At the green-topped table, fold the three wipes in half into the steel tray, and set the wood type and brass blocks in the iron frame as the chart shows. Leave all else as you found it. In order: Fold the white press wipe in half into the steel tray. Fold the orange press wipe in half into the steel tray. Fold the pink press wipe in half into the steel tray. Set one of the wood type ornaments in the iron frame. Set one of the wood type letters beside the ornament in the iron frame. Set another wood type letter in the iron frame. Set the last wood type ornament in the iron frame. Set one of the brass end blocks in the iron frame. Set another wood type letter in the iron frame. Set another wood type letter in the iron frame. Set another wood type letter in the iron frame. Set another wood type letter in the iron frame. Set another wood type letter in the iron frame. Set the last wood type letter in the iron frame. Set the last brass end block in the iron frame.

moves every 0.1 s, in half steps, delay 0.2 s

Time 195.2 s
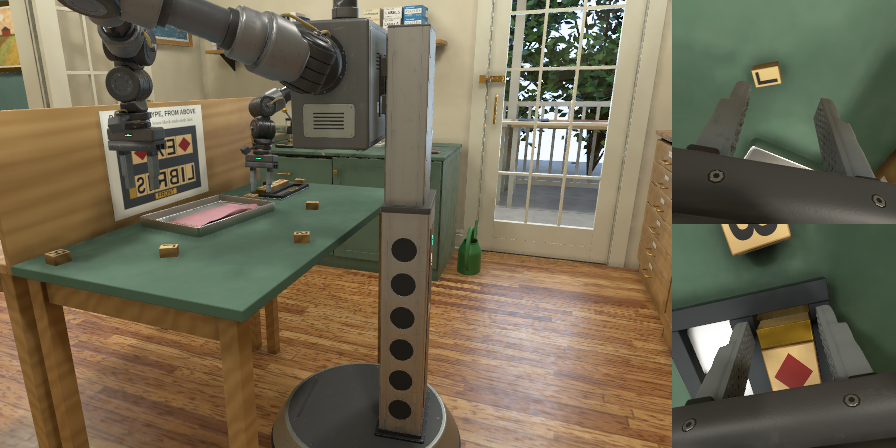C516 R432594665494599484407500536049e481497706 L394556503500600500403500525051e407461449

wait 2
R500482500
R499462496e500474502
R494444483502500500500
R487442461
R476458439504500497500
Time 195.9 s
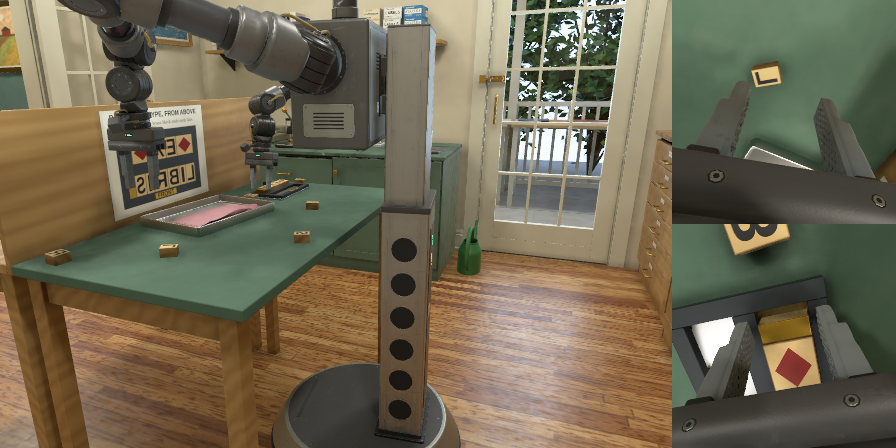C516 R432590664494599484407500536049e481493706 L394556503500600500403500525051e407462449

R467478422506500497500
R464494414506500497500
R464498412506500497503e412494443
R466498412506500497500e413494437
R466498414506500497500e416492433
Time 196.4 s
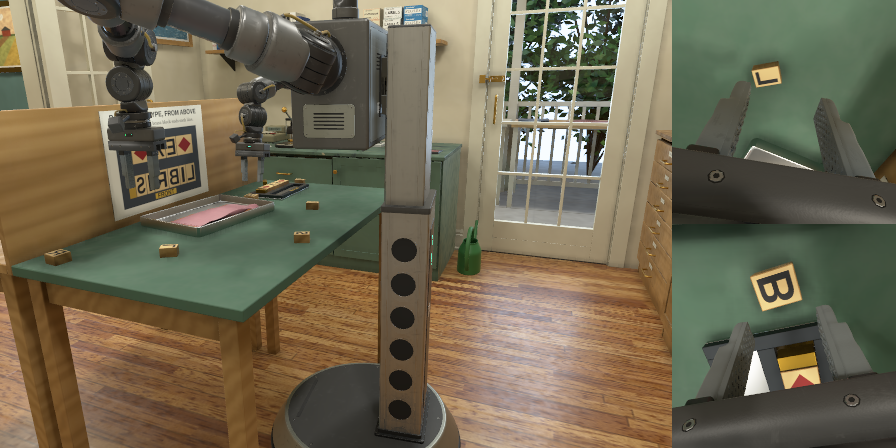C516 R425582648495599488407500537049e464490697 L394556503500600500403500525051e407462449

R466496412506500497500
R466498414506500499500
R464498412506500499500
R466498414506500497503
R464496412506500497500
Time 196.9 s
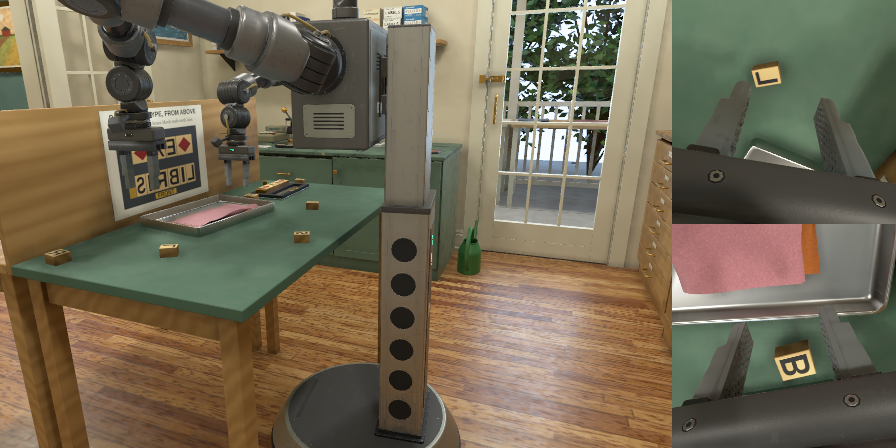C516 R417582627497600493407500537052e445490679 L394556503500600500403500525051e407461449

R466496414506500499500
R466498412506500499500e448488398
R467498416506500499500e454472397
R471496431506500499500e466474412
R479496448e477484436
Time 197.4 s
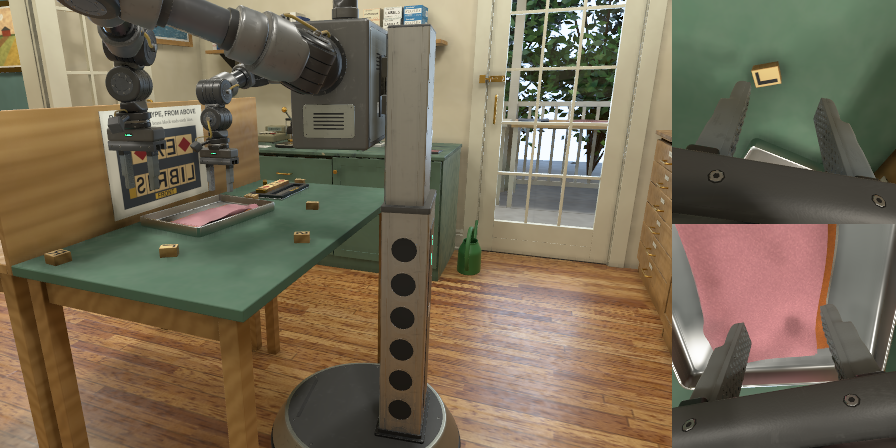C516 R408582606499600498407500537055e431488655 L394557503500600500403500525051e407462449

R490500473e490498467
R497498490500500500500
R500502500
hold
R500500500
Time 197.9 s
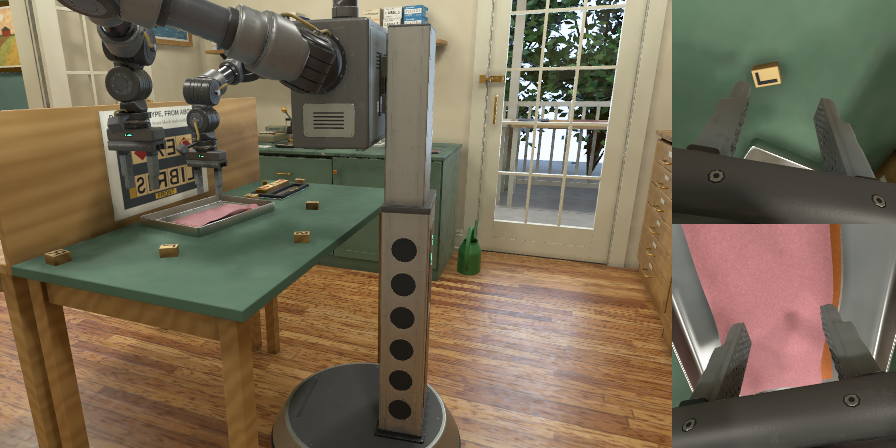C516 R405581597500600500407500537055e428486647 L394557503500600500403500525051e407461449

B500500503
B500500513
B500500528
R499500496 L501500496 B500500544
B500500557
